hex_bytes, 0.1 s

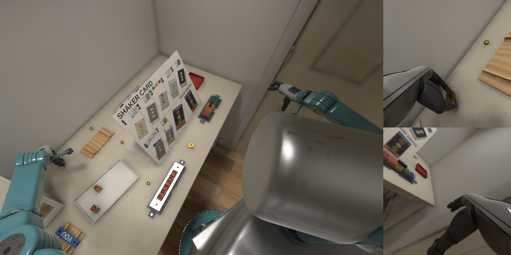R 432 597 560, 5 92 38, -46 -32 83, 96, tips 15 -12 123, 21 106 124, 4 106 125. L -527 713 277, 0 100 0, 75 0 -67, 10, tips 15 -29 124, 15 -64 125, 6 -44 74. Base. Camera 1528, 4 84 54, 100 -4 0

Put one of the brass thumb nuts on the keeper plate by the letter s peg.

8008008008008008000008008008008008008008008008008008007F1800800800FFF8007F37F88008008008007FF7F0800800800
